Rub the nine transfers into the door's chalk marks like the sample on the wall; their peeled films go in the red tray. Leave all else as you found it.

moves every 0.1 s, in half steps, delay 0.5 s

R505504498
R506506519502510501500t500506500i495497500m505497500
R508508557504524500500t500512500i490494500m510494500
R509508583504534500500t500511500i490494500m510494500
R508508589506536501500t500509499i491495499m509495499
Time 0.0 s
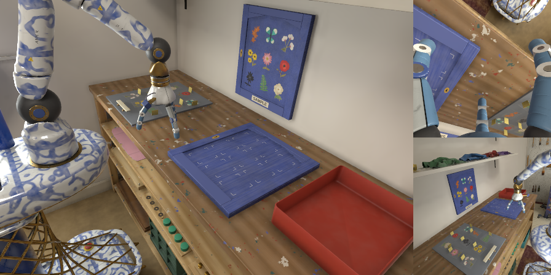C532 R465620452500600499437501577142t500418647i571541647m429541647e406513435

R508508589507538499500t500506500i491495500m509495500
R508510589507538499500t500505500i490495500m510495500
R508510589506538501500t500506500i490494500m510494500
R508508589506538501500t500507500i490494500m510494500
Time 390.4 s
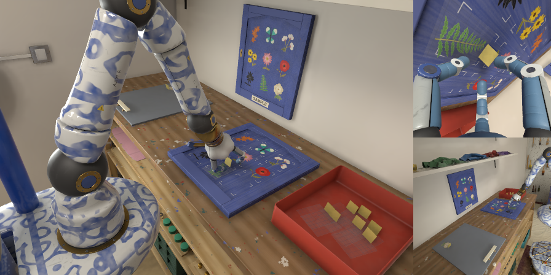C532 R523639429536584540558447562044t500469647i526515647m474515646e467518379

R502496496495474513500
R496504500499472518500
R497504501501480514500
R499502502501490507500
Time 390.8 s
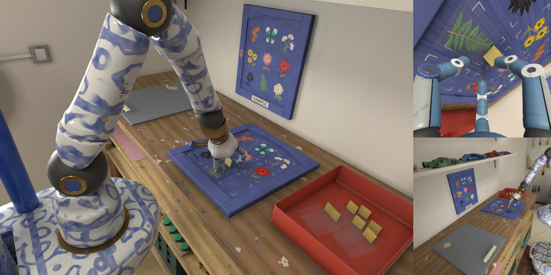C532 R523639427525590536551456574045t500469647i526515647m474515646e478521363

hold
hold
R500504500
hold
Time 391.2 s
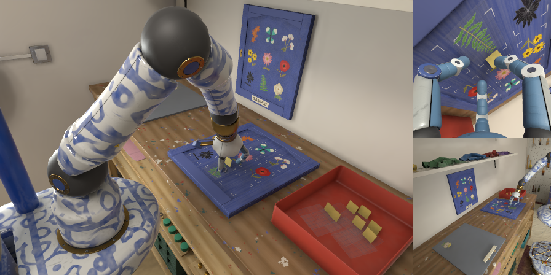C532 R522639427511592537543462582045t500469647i526515647m474515646e491531345

hold
R499506502
hold
hold
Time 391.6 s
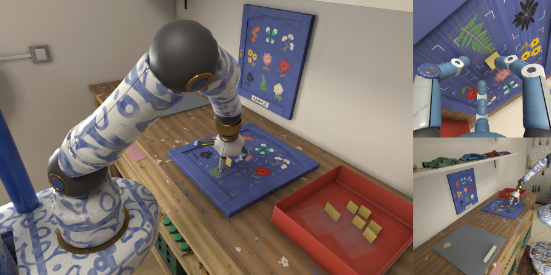C532 R522639427510593537542463583045t500469647i526515647m474515646e492532344

hold
R498504499500488509500
R496506500499476518500
R498508499503472524500
R499508502503474527500
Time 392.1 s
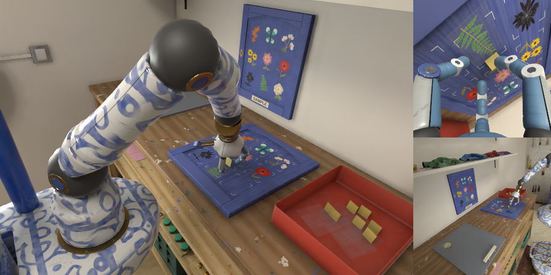C532 R522639427510593537542463583045t500469647i526515647m474515646e492532344

R498510504504474530500
R497510505503476529500
R495510509503476524500
R494508511500478521500
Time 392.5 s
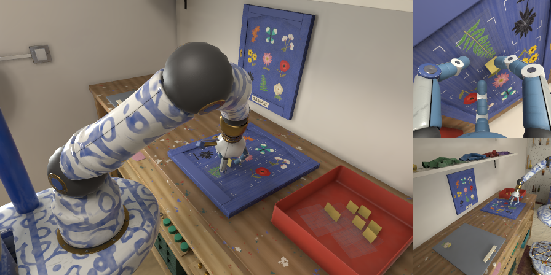C532 R521640427495593537535467588045t500469647i526515647m474515646e500543337

R495508513498480520500
R495508513498480517500
R494508515493478501500e514512537
R491506516488476484500
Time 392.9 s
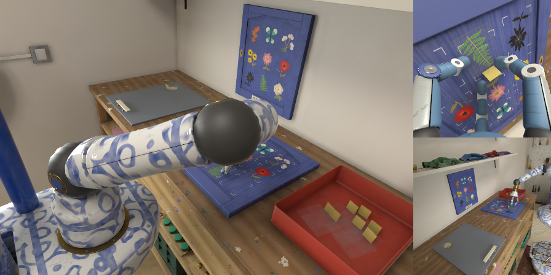C532 R519642428468588535523471593045t500469647i526515647m474515646e510559334

R491504513484480475500
R494506506484486471500
R496506503487490470500
R496506503487492470500
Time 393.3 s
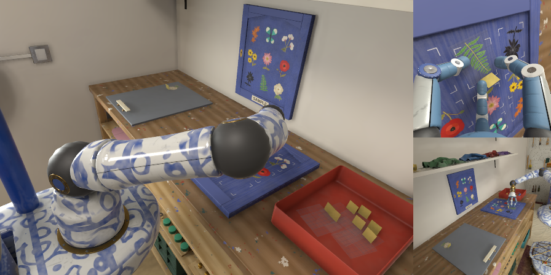C532 R518643430457586528513475596045t500469647i526515647m474515646e515566341

R496508503486492472500
R496508503486494472500
R495508502487494470500e475456534
R495506502488494473500
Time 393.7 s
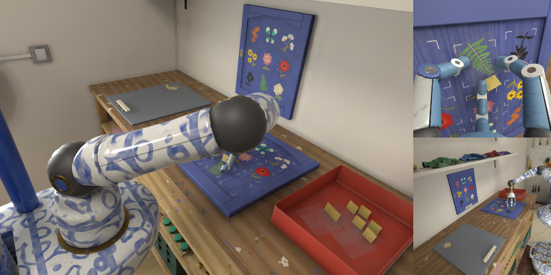C532 R517644432472595514497484599045t500469647i526515647m474515646e513558349

R496506503493496483500
R499504502
hold
hold
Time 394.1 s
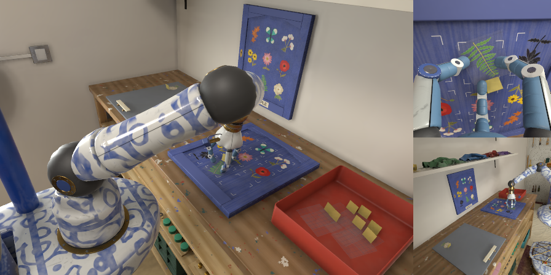C532 R517645432492600504490495599045t500469647i526515647m474515646e508549357

R498488499t500504500i498499500m502499501
R498474499t500506500i496497500m506497501
R500466500498500499500t500506499m509495500
R500466500t500506500i496497500m505497500
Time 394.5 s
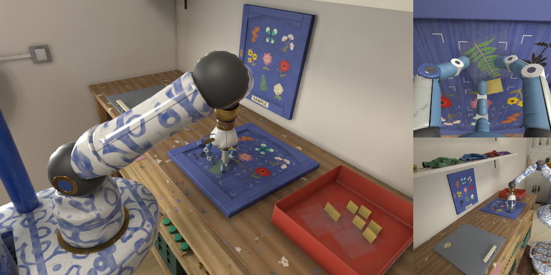C532 R517645432500600501488499599045t500469647i526515647m474515646e506546360

R501466498t500505500i495498500m505498500
R500468500t500504500i495498500m502499500
R500482500t500503498i496498498m505497498
Rt500501500i498499500m501499500
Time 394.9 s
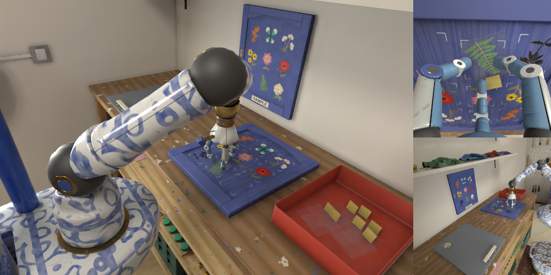C532 R517640432500600501488499599035t500475647i523513647m478512647e505544359

R500502500
hold
hold
hold
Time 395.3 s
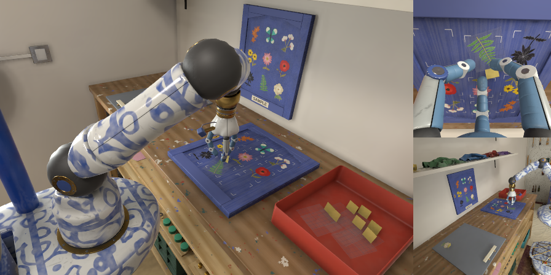C532 R517634432500600500488500599023t500480646i518510646m484509646e502541358

hold
R502500501
hold
R500502500
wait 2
R500504500
R496510500498502504500
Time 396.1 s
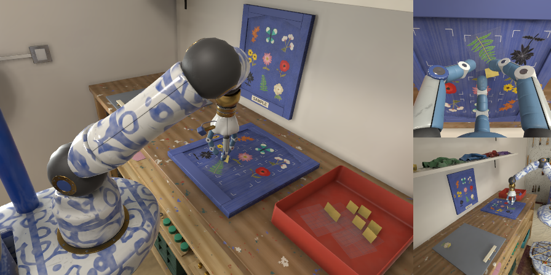C532 R517634432500600500488500599024t500480647i517510647m483510647e502541358

R488520498494506506500e495494518
R480530498491512509500e487486536
R476538498487516511500e481482551
R476542498484522512500e475482562
R480538498484526509500e466478570
R487530502484532505500e458474573
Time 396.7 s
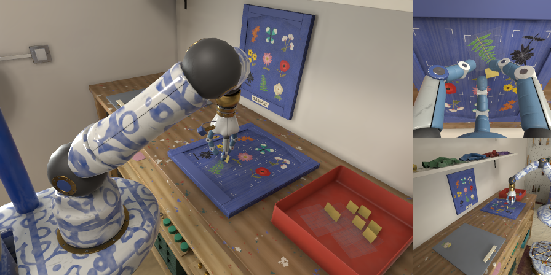C532 R516635432498600499489500599024t500480647i517510647m483510647e502541360

R497518505488536500500e450472571
R509506512494538494500e442470564
R517492519499540490500e437470557
R527480526502538488500m499501500e436470547
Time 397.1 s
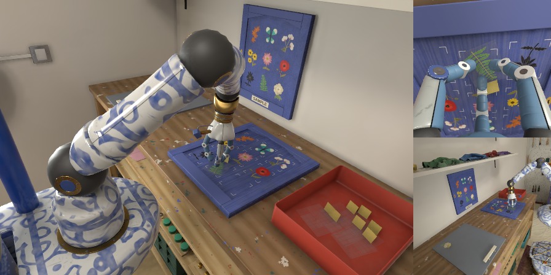C532 R511642431490599490502510599024t500480647i517510647m483510647e498538372

R532470529508536486500e437472536
R532464529510532485500e443474526
R528464529512526486500e450476516
R523468524511520488500e460480510
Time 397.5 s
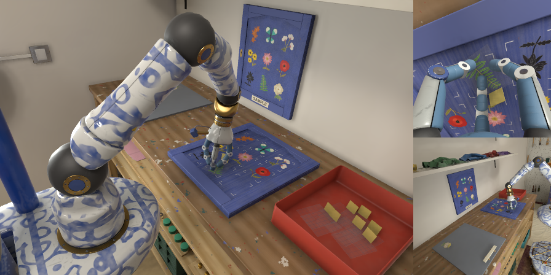C532 R511645433488598486528517595023t500480647i517510647m483509647e488533386

R518476517509514491500e470486504
R509488509
R503498504501502498500
hold
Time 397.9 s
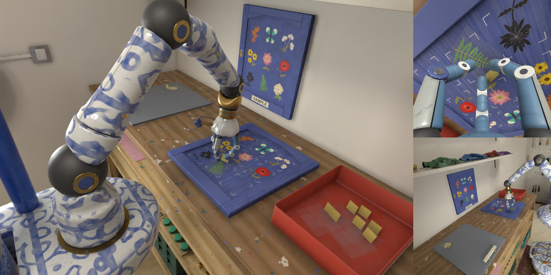C532 R518637440496600496554506584024t500480647i517510647m483510647e477529393

hold
R506524501
R511542501500498500500
R509546500
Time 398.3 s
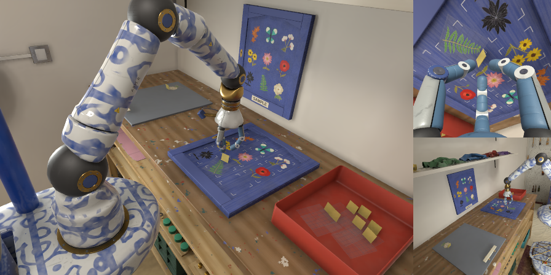C532 R521633442500600500559500581024t500480647i517510647m483510647e473527394

R504538497
R499534497
R499530497
R499520497
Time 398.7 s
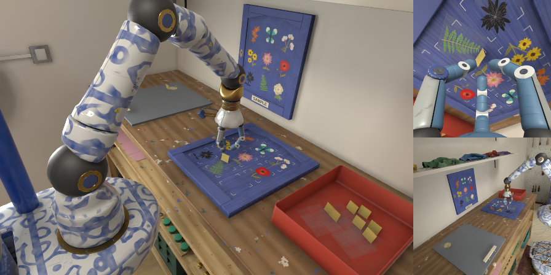C532 R522637443500600500559500581024t500480647i517510647m483510647e475529396

hold
hold
hold
R498498499500502500500t500506500i496497500m504497500
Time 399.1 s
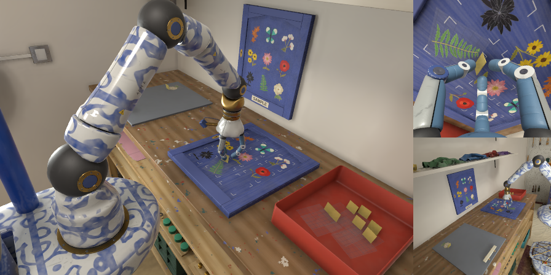C532 R522644442500600500558500581024t500480647i517510647m483510647e478532398

R496496498
R496498498500502500500t500506500i495497500m504497500
Rt500506500i495497500m505498500
Rt500506500i495497500m505498500
Rt500506500i495497500m505498500
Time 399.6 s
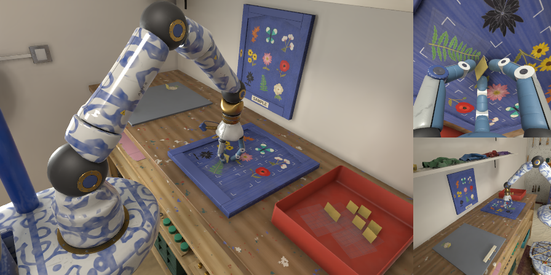C532 R522645442500600500558500581024t500480647i517510647m483510647e478532398

Rt500506500i495497500m505497500
Rt500501499i499500499m505497499
Rm505496499
Rt500506497i495496497m503497497
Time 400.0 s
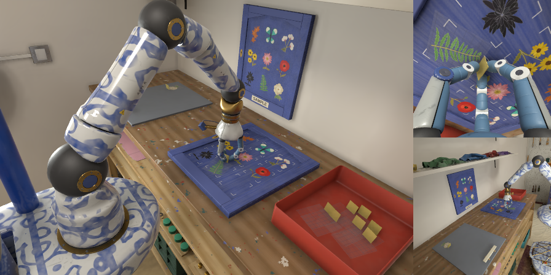C532 R522644442500600500559500580008t500489647i511506647m489507647e477532397

R501502498500502500500t500510496i490493495m507494495
R507502495500514500500t500516492i482489489m515490489
R515502490500528500500t500522487i476485482m523485481
R519504486502536501500t500523486i475484480m524484480
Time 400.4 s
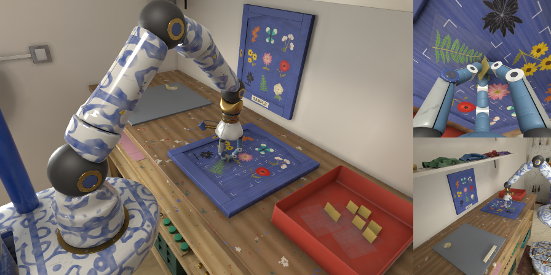C532 R522644442500600500559500580003t500491648i509506647m493506647e477532397

R519504486503534499500
R512502486508526489500m524484480
R504500489516516479500
R496500491519508474500
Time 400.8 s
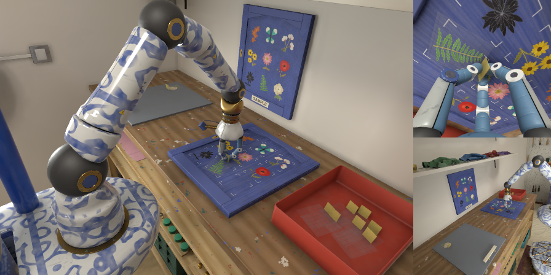C532 R523644441500600500567500574000t500493647i505505646m494505646e477532398

R494500494520504472500
R494500494521500470500
R492500493522500469500
R490500492521500470500
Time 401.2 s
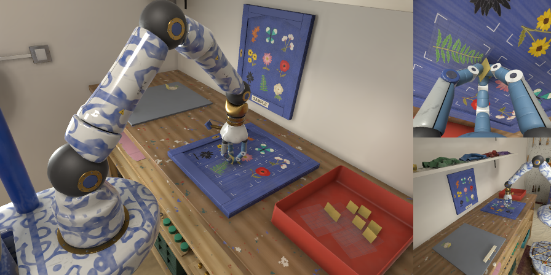C532 R526644438505600504579494561000t500494646i505506646m494506646e475529395

R490498492521500470500
R490500492521500470500
R490500492523500471500
R490500492521500470500
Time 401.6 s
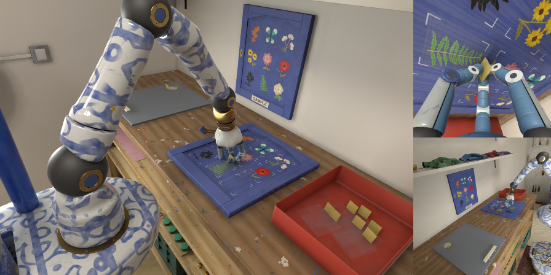C532 R525644438525595518577469556000t500495646i505506646m494506646e468524392

R491502491520500472500
R495502493512500482500
Ri476482479
hold
